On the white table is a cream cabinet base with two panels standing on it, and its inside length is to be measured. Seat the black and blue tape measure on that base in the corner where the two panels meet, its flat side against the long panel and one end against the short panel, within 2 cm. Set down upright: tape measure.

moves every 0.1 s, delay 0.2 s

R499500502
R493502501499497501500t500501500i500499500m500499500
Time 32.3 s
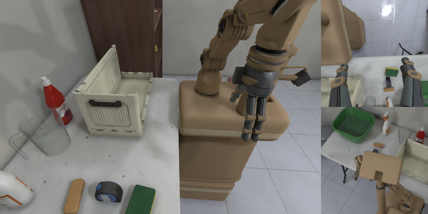C540 R546564318500600500493500400106t500437622i510562623m490562623e550528367

R484506500499492504500t500512504i500491503m500491503
R473512499498486507500t500502500i500498500m500498500
R464516498497482509500t500503499i500497499m500497499
R459517498497479510500
R456517498497478511500t500502499i500497499m500497499
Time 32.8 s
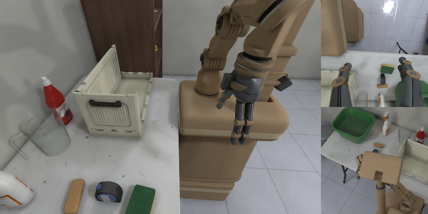C540 R535569316491600496512498401102t500442623i510558624m490558624e548526370

R456518497496477511500t500503500i500498500m500498500
R456518497496477511500t500511502i500491502m500491502
R455518497496477511500t500501500i500498500m500498500
R455518497496477512500t500508501i500493501m500493501
R455519498496478512500t500520501i500484501m500484501
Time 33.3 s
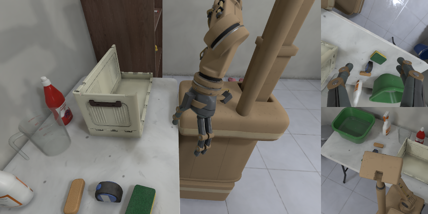C540 R509580314475595481558499418089t500448624i510551624m490551624e542524374

R456519498496477512500t500496499i500503499m500503499
R456519497497477512500t500490498
R455519496497478511500
R456521496496477511500
R457523496496477512500
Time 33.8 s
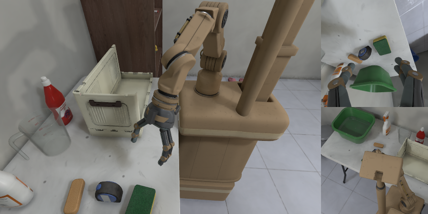C540 R487590311469588465584508446090t500447623i510552624m490552624e533527375

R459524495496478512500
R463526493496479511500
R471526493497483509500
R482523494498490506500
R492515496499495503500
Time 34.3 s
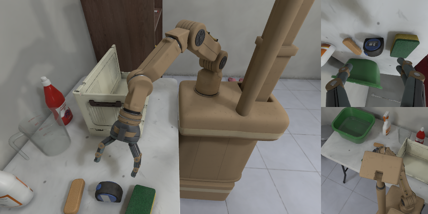C540 R467604307470579447595523481093t500446622i510553623m490553623e519539372

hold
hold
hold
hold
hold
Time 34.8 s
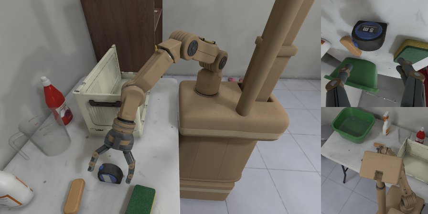C540 R465608306471578445596526485093t500445622i510553623m490553623e517543372

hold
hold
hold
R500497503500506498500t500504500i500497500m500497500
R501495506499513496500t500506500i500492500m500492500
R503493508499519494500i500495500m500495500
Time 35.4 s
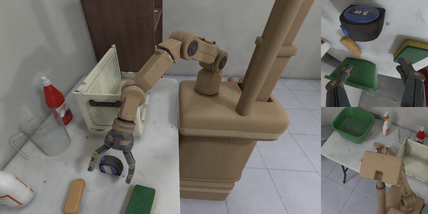C540 R464607306470579446595525482092t500446622i510553623m490553623e517542371

R503492509499524493500t500506500i500494500m500494500
R503492509499526493500t500509500i500491500m500491500
R504492509499527493500t500508500i500493500m500493500
R503491509499528494500t500507500i500495500m500495500
R503491510498528496500t500506500i500495500m500495500
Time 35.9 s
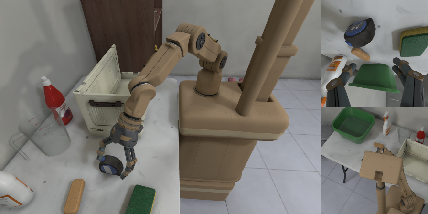C540 R466603311457582463577512438068t500458622i510541623m490541623e522537371

R503492510497528497500t500505500i500495500m500495500
R503492510497528498500t500499500i500495500m500495500
R503493510496527499500t500500499i500497500m500497500
R502494510495527500500t500501500
R500498510494527501500t500499500
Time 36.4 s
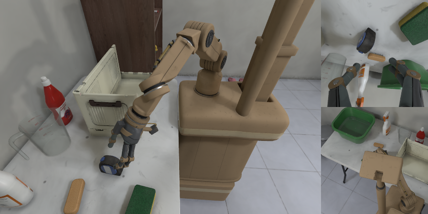C540 R468599316447583481540505409059t500462622i510535623m490535623e527536369

R499503509493527501500t500507500i500494500m500494500
R498506506492526501500t500502500i500499500m500499500
R496509503492525501500t500507500i500496500m500496500
R496509502494520501500t500499500i500502500m500502500
R497508501495513501500
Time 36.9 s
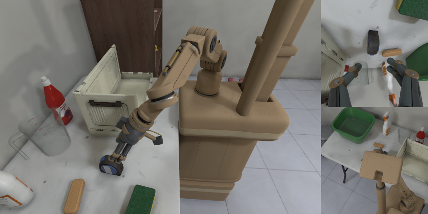C540 R467600320441581499491492401052t500466622i510532623m490532623e527541364

R498504501497506500500i500503500m500503500
hold
R499500501500500500500
hold
R500500501
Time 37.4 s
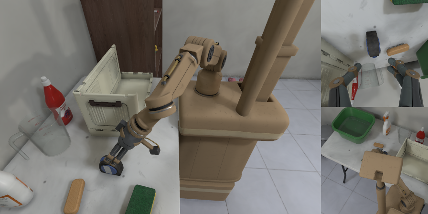C540 R466602320440580503479488403055t500465622i510534623m490534623e527544363

R499501501t500503500i500497500m500497500
R495509501t500508499i500494499m500494499
R491519501t500502500i500498500m500498500
R488526502500499500500t500502500i500498500m500498500
R487529502t500511498i500491499m500491499
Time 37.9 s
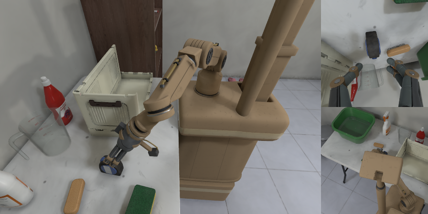C540 R463608320440580503479488403048t500469622i510531623m490531623e525548362

R490524501t500502500i500498500m500498500
R493516501t500507499i500494499m500494499
R497507502t500496501i500501501m500501501
R499502502t500497501
hold
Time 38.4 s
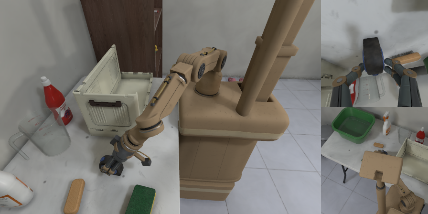C540 R459618320440580503480488403038t500474622i510526623m490526623e522556361

Rt500503500i500497500m500497500
Rt500505500i500495500m500495500
Rt500505500i500495500m500495500
Rt500505500i500495500m500495500
Rt500505500i500495500m500495500
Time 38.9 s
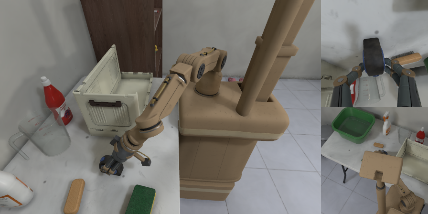C540 R459618320440580503480488403033t500476622i510524623m490524623e522556361

Rt500501500i500495500m500499500
Rt500506498i500495498m500495498
Rt500520492i500485495m500484495
Rt500532483i500476489m500474489
Rt500535480i500473488m500472488
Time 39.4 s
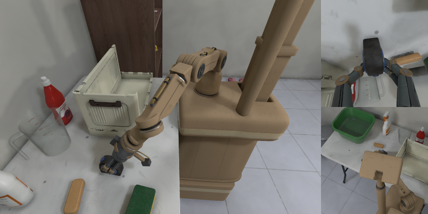C540 R459618320440580503480488403027t500479622i510520623m490521623e522556361

Rm500472488
Rt500533481i500473488
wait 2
R500489502
R500477505498502499500
R501469509487513498500
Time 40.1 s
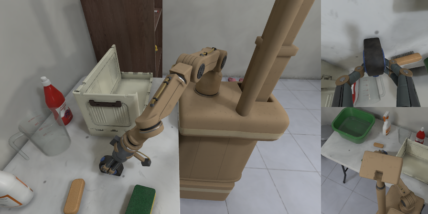C540 R459615320441580503479488403025t500480621i510520623m490521623e522555361

R501464513476525496500
R500462517472531494500
R499463518471533493500
R500463519472533492500
R500463521473534491500
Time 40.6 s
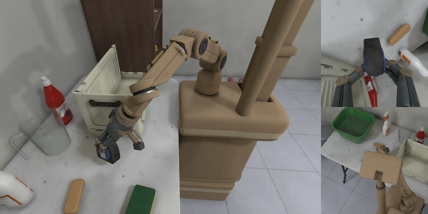C540 R459595327448585492434454440025t500480621i510520623m490521623e523537371

R500464522473534490500
R499465522474534489500
R499465522475535487500
R500466523476535486500
R500467524478535485500
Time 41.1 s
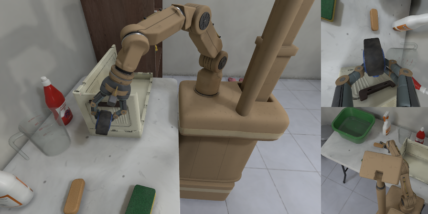C540 R459577338457588481410458512025t500480621i510520623m490521623e525526383

R499467525479535484500
R499470528479535483500
R500473532480535482500
R500480536482535481500
R500489539483536480500
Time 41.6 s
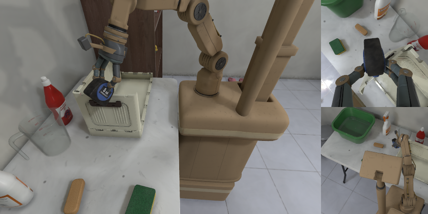C540 R460560352469590468435504576025t500480621i510520623m490521623e524523393

R500500540484536479500
R500510539485535478500
R499522532486535476500
R498531525487535475500
R498536518489534475500
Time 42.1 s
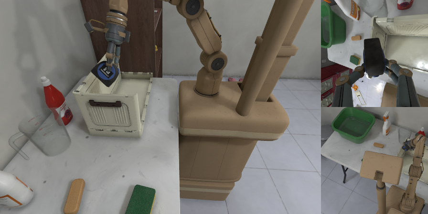C540 R460562372481588457508545589025t500480621i510520623m490521623e522522403

R498539512490534474500
R498540508491534473500
R498539505492534473500
R498539503493534472500
R498539503494533471500
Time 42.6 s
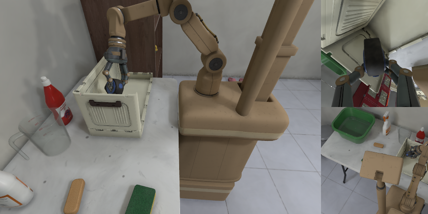C540 R459584377495585448579535550025t500480621i510520623m490521623e515528407

R497538501495531471500
R496536500496529472500
R497531499498520481500
R497524499500509491500
R498512499500503497500
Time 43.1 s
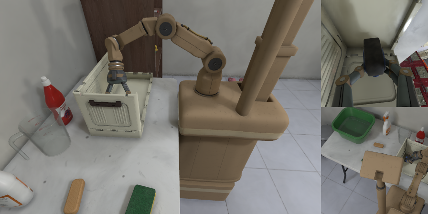C540 R457605377507580440600490498025t500480621i510520623m490521623e504541409

hold
R501499501
hold
hold
R500508502501500500500
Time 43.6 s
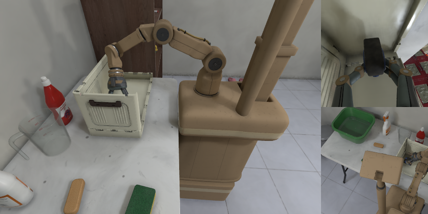C540 R457609377507580440599488495025t500480621i510520623m490521623e502544409

R500516502
R499515501
R500512501t500526488i500478492m500478492
R501507501t500509497i500492498m500492498
Rt500499500i500501500m500501500
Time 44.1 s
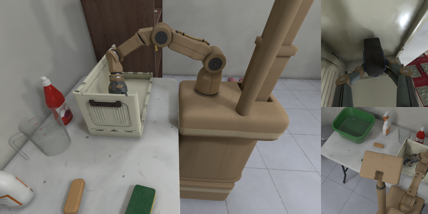C540 R457615377507580441599487495026t500480621i510520623m490521623e501547409

R500499501t500499500i500501500m500501500
Rt500499500i500502500m500502500
Rt500499500i500502500m500502500
Rt500495500i500506500m500505500
Rt500491500i500508500m500508500
Rm500506500
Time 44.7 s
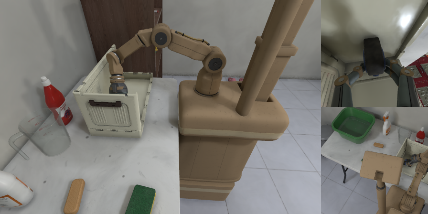C540 R457616377507580441599488495032t500477622i510523623m490524623e501547409

hold
hold
hold
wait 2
R501499501503501504500
R501499500507501507500
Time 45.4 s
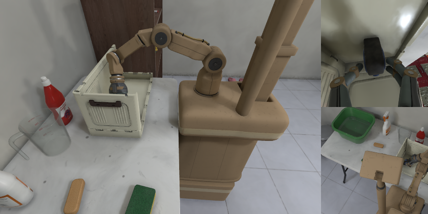C540 R457616377507580441599488495047t500469622i510530623m490531623e501547409

R502499500510501510500
R502500500511501512500
R502500500512501513500
R502500499512501512500
R502499499510500510500
